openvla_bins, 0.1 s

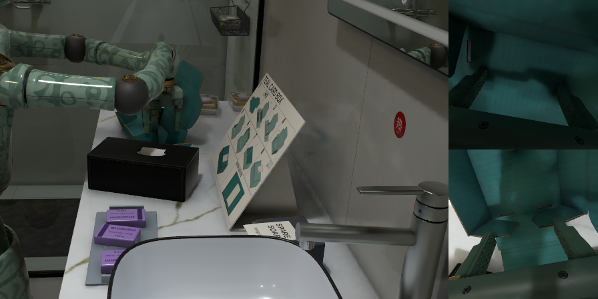R -186 -65 1729, -7 93 36, 91 -8 40, 80. L -240 -67 1890, -4 93 37, 38 36 -85, 95. Base. Camera 658, 5 -93 -37

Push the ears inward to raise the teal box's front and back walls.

129 129 130 128 128 128 129 128 128 128 128 128 128 223 128 128 128
